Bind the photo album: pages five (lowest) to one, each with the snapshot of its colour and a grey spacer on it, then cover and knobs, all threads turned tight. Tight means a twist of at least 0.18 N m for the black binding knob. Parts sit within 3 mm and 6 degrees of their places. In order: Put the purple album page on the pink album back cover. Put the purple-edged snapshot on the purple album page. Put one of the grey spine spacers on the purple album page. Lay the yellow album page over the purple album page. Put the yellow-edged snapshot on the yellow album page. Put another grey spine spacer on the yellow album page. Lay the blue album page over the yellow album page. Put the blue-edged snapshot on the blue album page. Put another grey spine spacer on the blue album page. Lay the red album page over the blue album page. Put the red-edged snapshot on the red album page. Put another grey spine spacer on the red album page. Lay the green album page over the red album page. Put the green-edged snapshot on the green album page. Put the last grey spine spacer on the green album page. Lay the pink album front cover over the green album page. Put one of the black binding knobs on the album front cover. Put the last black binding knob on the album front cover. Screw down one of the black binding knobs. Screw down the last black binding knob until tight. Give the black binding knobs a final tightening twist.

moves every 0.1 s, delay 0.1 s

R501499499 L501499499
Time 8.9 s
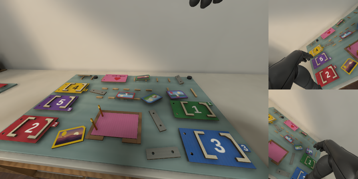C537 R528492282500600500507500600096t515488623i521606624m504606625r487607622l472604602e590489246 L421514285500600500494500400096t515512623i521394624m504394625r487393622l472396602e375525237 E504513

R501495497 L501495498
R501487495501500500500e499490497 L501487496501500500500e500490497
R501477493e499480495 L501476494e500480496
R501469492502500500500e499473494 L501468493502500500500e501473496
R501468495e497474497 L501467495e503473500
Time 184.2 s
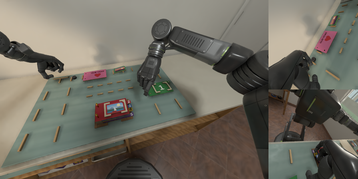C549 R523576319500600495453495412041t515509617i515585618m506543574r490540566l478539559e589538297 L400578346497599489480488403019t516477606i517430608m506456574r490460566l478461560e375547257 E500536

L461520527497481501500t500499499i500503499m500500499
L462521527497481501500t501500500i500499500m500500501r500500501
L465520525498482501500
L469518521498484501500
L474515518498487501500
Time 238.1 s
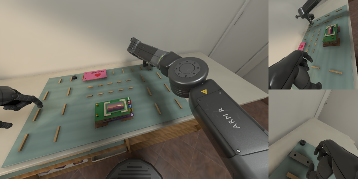C549 R534593392507596527595485528016t517525606i517569607m506544574r490540566l478539560e545545302 L416568285500600500442500419046t514495623i515411623m507456574r490460566l479461559e369559207 E500536

hold
hold
R502499499
R503499499 L502498499
hold
hold
L501499499
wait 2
R502504499
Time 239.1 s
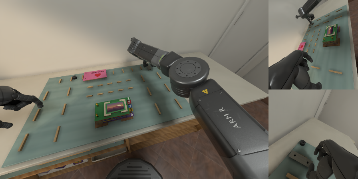C549 R534593392507596527595485528016t517525606i517569607m506544574r490540566l478539560e546545302 L416568285500600500442500419046t514495623i515411623m507456574r490460566l479461559e369559208 E500536

R502511499e499513501
R502518499e499518501
R502519499e499518501
R502516499e498514500
R501511498e499511501
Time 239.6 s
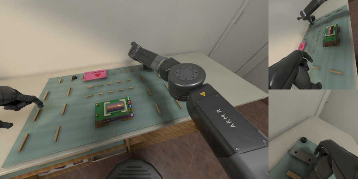C549 R535601392507596526595485528016t517525606i517569607m506544574r490540566l478539560e546551302 L416568285500600500442500419046t514495623i515411623m507456574r490460566l479461559e369559207 E500536

R501505498
R501502498
hold
Rt500502500i500498500
Rt500505500i500495500
hold
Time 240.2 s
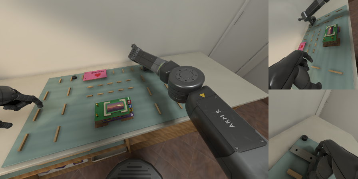C549 R535602392507596527595485528015t517526606i517568607m506544574r490540566l478539560e546552302 L416568285500600500442500419046t514495623i515411623m507456574r490460566l479461559e369559207 E500536

Ri501495500
Ri501495500
Rt500498499i500499499
Rt500501498i500498498m500500498r500500498l501500498
Rt500504498i500496498m500500497r500500497
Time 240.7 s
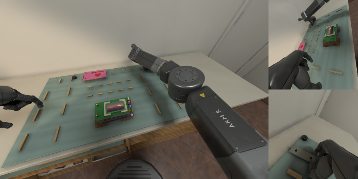C549 R535602392507596527595485528011t517528606i518564607m506544574r490540566l478539560e546552302 L416568285500600500442500419046t514495623i515411623m507456574r490460566l479461559e369559208 E500536

Ri500497499m500500497l501500497
Rt501505499i501495499m500500497r500500497
Rm500500497r500500497l500500498
Ri501494498m500500497r500500497l500500498
Rm500500497r500500497l500500498
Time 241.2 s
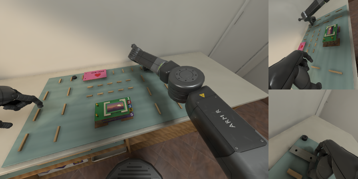C549 R535602392507596527595485528009t518529607i518563607m506544569r490540561l479540556e546552302 L416568285500600500442500419046t514495623i515411623m507456574r490460566l479461559e369559208 E500536

hold
R501498499t500505497m500500497r500501497l500501498
R501494499
R501489499m500500497l500501498
R501484498m500501498r499501498l500501498
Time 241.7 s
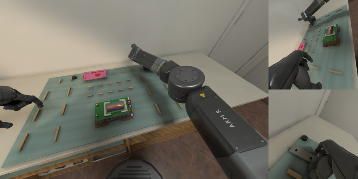C549 R535601392507596527595485528009t518530607i518563607m506544565r491541558l479541553e547552302 L416568285500600500442500419046t514495623i515411623m507456574r490460566l479461559e369559207 E500536

R500484495499497500500e513495502
R499485490499492501500e534495504
R499486485499487501500e547495504
R498485480500482502500
R495487474499476502500
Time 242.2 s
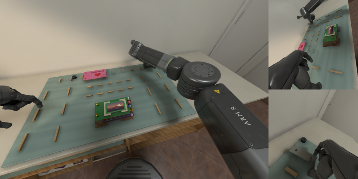C549 R534595389504596526592486537009t518530607i518563607m506545563r490542556l478541551e558549303 L416568285500600500442500419046t514495623i515411623m507456574r490460566l479461559e369559207 E500536

R493489469498471502500
R492490465498466502500
R491491461497462503500e558493485
R490494459496460502500e554495482
R489496458496459502500e547497481
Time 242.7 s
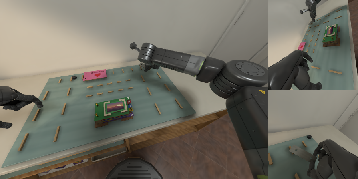C549 R529590373487597521559490580009t518530607i518563607m506545563r490542556l478541551e590545298 L416568285500600500442500419046t514495623i515411623m507456574r490460566l479461559e369559207 E500536

R488500459496459502500e542502481
R489503460496460501500
R489507461496460501500i501495499r500501500
R489508462496461500500
R490510465497465500500
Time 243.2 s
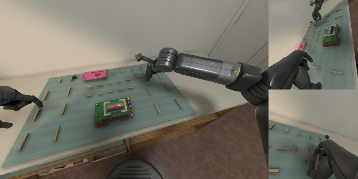C549 R524591355479598505504495600009t518530607i518563607m506545563r490542556l478541551e604546291 L415568285500600500442500419046t514495623i515411623m507456574r490460566l479461559e369559208 E500536

R491510471497471500500e512504492
R493508478498478500500
R496505485499485500500
R498503491499492500500
hold
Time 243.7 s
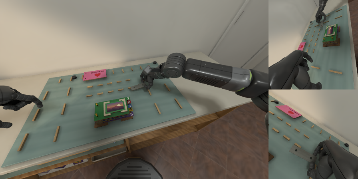C549 R520595342480598492459499591009t518530607i518563608m506545563r490542556l478541551e610549287 L415568285500600500442500419046t514495623i515411623m507456574r490460566l479461559e369559208 E500536

hold
hold
R501505499
R501511499500500501500
R501515499
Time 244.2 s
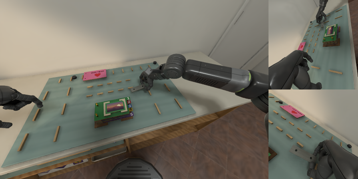C549 R519598341480598491458500591009t518530607i518563608m506545563r490542556l478541551e610550287 L415568285500600500442500419046t514495623i515411623m507456574r490460566l479461559e369559208 E500536

R502512500
R501509499
R501507499500500501500t500504498i500496499
Rt500501499i500499499
Rt500499500i500501500
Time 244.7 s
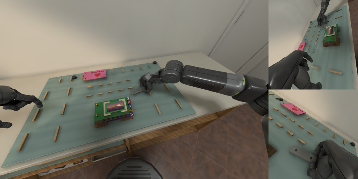C549 R519602341479597491458500591009t518530607i518563608m506545563r490542556l478541551e611553287 L415568285500600500442500419046t514495623i515411623m507456574r490460566l479461559e369559208 E500536

Rt500498500i500501500
Rt500497500i500502500
Rt500497500i500503500
Rt499494500i499506500m500499504r500498502l500499502
Ri499506500m500499507r500498506l500499503
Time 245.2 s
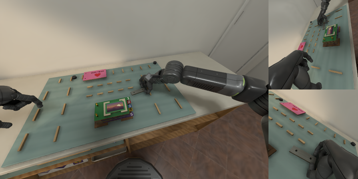C549 R519602341479597491458500591015t518526607i518567608m506545563r490542556l478541551e611553287 L415568285500600500442500419046t514495623i515411623m507456574r490460566l479461559e369559208 E500536

Rm500499507l501497504
Rm500500506l501499505
R501498499m500500504r500500502
R501495499r500500502l500500503
R501490499r500500502
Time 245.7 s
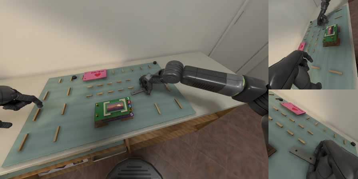C549 R519602341479597491458500591021t517522607i517572608m506543573r490540563l479539558e611553287 L415568285500600500442500419046t514495623i515411623m507456574r490460566l479461559e369559208 E500536

R501484499m500500501r500500502l500500502
R501480499r500500502
R501479499
R501482499
R501489500e499491500
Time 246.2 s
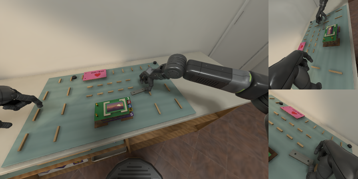C549 R519595341479597491458499591021t517522607i517572608m506543574r490540566l478539560e611550287 L415568285500600500442500419046t514495623i515411623m507456574r490460566l479461559e369559208 E500536

Re499494500
R501498499
hold
R501499499
R500500499500501499500t500501499i500499499
R500502499501501497500t500504499i500496499m500500499r500500499l501500499
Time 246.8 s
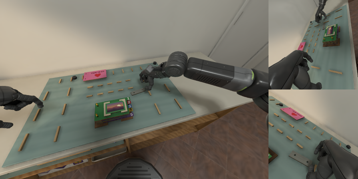C549 R519593341479597491458500591021t517522607i517572608m506543574r490540566l478539560e611548287 L415568285500600500442500419046t514495623i515411623m507456574r490460566l479461559e369559208 E500536

R500505498503501494500t500501500i500499500m500501500r500500501l501500500
R499508498504501492500t500503500i500498500m500500499r500500499l500500499
R498510497505501490500t500501500m500500501r500500501l500499500
R497512497505501489500i500498500l500500499
R498513497505501489500t501503499i501496499m500500498r500500498l500500498
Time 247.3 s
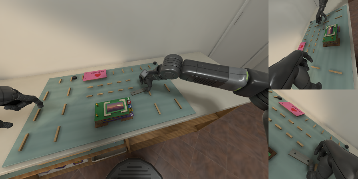C549 R519597341490599496460500592016t517525606i517569607m506543574r490540566l479539559e607547290 L415568285500600500442500419046t514495623i515411623m507456574r490460566l479461559e369559208 E500536

R499512498504501492500t501500500i500501500m500501500r500500501l500500501
R500511498502500495500t500499500m500500501r500500501l500500501
R501510499r500500501
R501507499
hold
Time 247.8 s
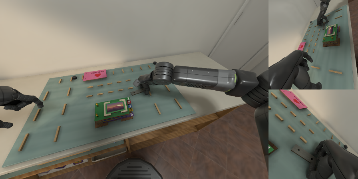C549 R519603341500600500460500592016t517525606i517569607m506544574r490540566l478539559e604548292 L416568285500600500442500419046t514495623i515411623m507456574r490460566l479461559e369559208 E500536

hold
hold
Rt500504500i500495500
hold
Ri501495500
Rt500502500i500495500
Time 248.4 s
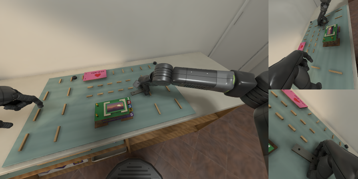C549 R519604341500600500460500592011t517528606i517565608m506543575r490540566l478539559e604549292 L415568285500600500442500419046t514495623i515411623m507456574r490460566l479461559e369559208 E500536

Rt500499500i500500501
Ri500498499m500500499r500500499
Rt501503499i501496498m500500497r500500497l501500498
Ri501495497
Rt501506498i501495498m500500497r500500497l501501497
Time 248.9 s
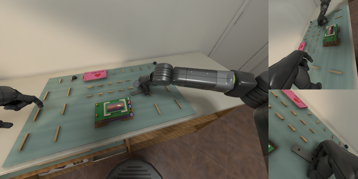C549 R519604341500600500460500592010t517528606i518563607m506544573r490540564l479539558e604549292 L415568285500600500442500419046t514495623i515411623m507456574r490460566l479461559e369559208 E500536

Rt500505498i501494498m500500497r500500497
Rm500500497r500500497l501500498
Rm500500497r500500497l500500498
Rm500500497r500500497l500500498
hold
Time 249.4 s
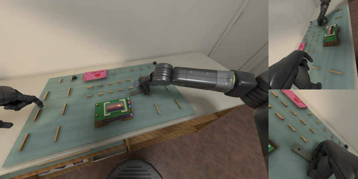C549 R519604341500600500460500592010t518529606i518564608m506544568r490540560l479540555e604549292 L415568285500600500442500419046t514495623i515411623m507456574r490460566l479461559e369559208 E500536

R501496500m500500497r500501498l500501498
R501492500
R501487500
R500484498m500501498r499501498l500501498
R495478495501496500500e499487500
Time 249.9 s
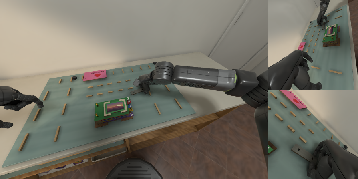C549 R519601341500600500460500592010t518529606i518564608m506544564r490541558l479541552e604548292 L415568285500600500442500419046t514495623i515411623m507456574r490460566l479461559e369559208 E500536

R487473491500490500500e497484501
R476469485500482500500r500502499
R467470480500476500500
R458476475500470500500
R453484472500466501500
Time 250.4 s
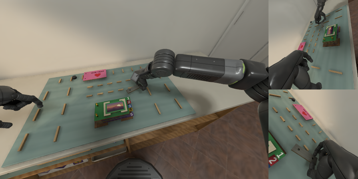C549 R511589336501600500443500582010t518529606i518564608m506545563r490543555l478542551e601541293 L415568285500600500442500419046t514495623i515411623m507456574r490460566l479461559e369559208 E500536

R451490470500464501500e471500513
R451493470500464501500
R451493469500463500500
R451494470500464500500
R451494470500464500500
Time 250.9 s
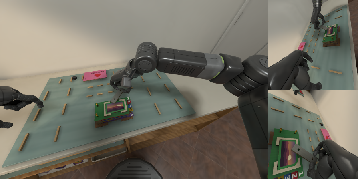C549 R485584321500600500405500531010t518529606i518564608m506545563r490543555l478542551e582542301 L416568285500600500442500419046t514495623i515411623m507456574r490460566l479461559e369559208 E500536

R453495471500465501500
R459497474500469501500
R467499479500475501500e459507504
R478503486500483500500
R488504492500490500500
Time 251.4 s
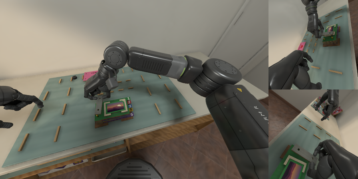C549 R465583309500600500402500481010t518529606i518564608m506545563r490543555l478542551e562547304 L416568285500600500442500419046t514495623i515411623m507456574r490460566l479461559e369559208 E500536

R496504496
hold
hold
hold
hold
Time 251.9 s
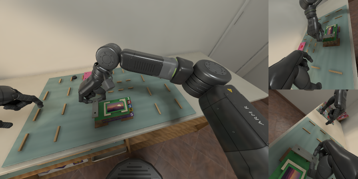C549 R462584308500600500403500475010t518529606i518564608m506545563r490543555l478542551e561548304 L416568285500600500442500419046t514495623i515411623m507456574r490460566l479461559e369559208 E500536

R501500500499500500500
R501502500498499500500
R501503500497499500500
R500504499
R500503499
R501503499
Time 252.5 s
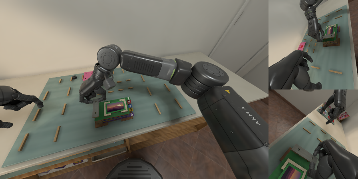C549 R462586308500600497403499474010t518529606i518564608m506545563r490543555l478542551e560549304 L416568285500600500442500419046t514495623i515411623m507456574r490460566l479461559e369559208 E500536

R501502499
R501502499
R501503499
R501504499
R501503499
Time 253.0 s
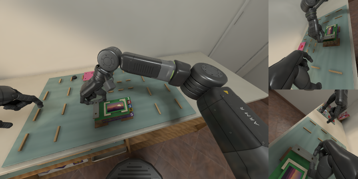C549 R462588308500600497403500474010t518529606i518564608m506545563r490543555l478542551e560551304 L416568285500600500442500419046t514495623i515411623m507456574r490460566l479461559e369559208 E500536

hold
hold
hold
R501500499
R501501500
R501505499
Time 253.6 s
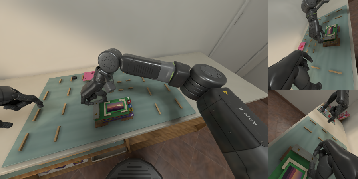C549 R462589308500600497403500474010t518529606i518564608m506545563r490543555l478542551e560551304 L416568285500600500442500419046t514495623i515411623m507456574r490460566l479461559e369559208 E500536

R501507499
R501506499
hold
hold
R501499499
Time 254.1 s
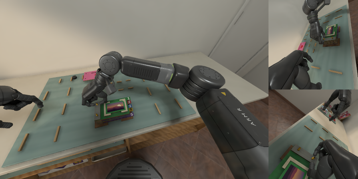C549 R462591308500600497403500474010t518529606i518564608m506545563r490543555l478542551e560553304 L416568285500600500442500419046t514495623i515411623m507456574r490460566l479461559e369559208 E500536

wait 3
R501499499i501495498
Rt500501499i500498499
Rt500499500i500501500
Rt500498500
Rt500497500i500502500
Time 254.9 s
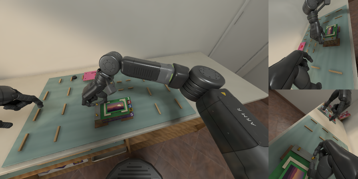C549 R462591308500600497403500474010t518529606i518564608m506545563r490543555l478542551e560553304 L416568285500600500442500419046t514495623i515411623m507456574r490460566l479461559e369559208 E500536

R501499499t499495500i499505500m500499503r500499502l500499501
Ri499505500m500500506r500498506l501498505
Rm500500506r500499504l500499504
Rm500500506r500497504l501498504
Rm500499505r500498504l500499504
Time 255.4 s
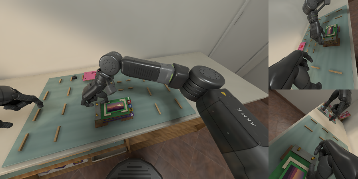C549 R462591308500600497403500474018t517524606i517570608m506544569r490541560l478540555e560553304 L416568285500600500442500419046t514495623i515411623m507456574r490460566l479461559e369559208 E500536

Rl501500504
Rm500500502r500500502
Rr500500502
Rm500500501l500500501
R501496499r500501501
R501490499r500501501
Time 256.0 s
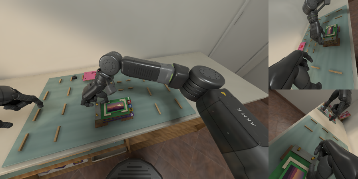C549 R462591308501600497403500474018t517524606i517570608m506543574r490540565l479539560e560553304 L416568285500600500442500419046t514495623i515411623m507456574r490460566l479461559e369559208 E500536

R503481499500500500500
R506472500500501500500e501482500
R514469501500503500500
R526470502500506500500
R531477503500508500500
